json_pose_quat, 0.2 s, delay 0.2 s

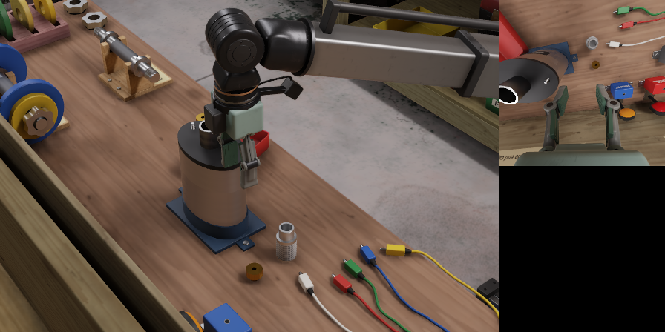R 921 -319 198, 0 0 -100, 13 99 0, 49. Camera 1491 504 1011, -45 -63 -63, -80 60 -2
{"arm": {"position": [0.921, -0.319, 0.198], "rotation": [0.000, 0.065, 0.998, 0.000], "gripper": 0.049}}

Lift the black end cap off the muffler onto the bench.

{"arm": {"position": [0.903, -0.412, 0.242], "rotation": [0.001, 0.007, 1.000, 0.001]}}
